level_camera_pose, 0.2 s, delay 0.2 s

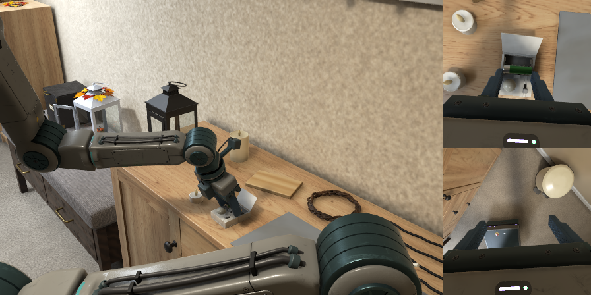R 110 452 272, 0 100 0, -10 0 -100, 110. L 15 635 944, 31 92 24, 61 0 -79, 49. Camera 1472, 0 45 90, 100 1 0
R527613318500600500490500400110 L504659486531592524561500421049

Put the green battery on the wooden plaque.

R527613318500600500490500401110 L504651487531592524561499421041
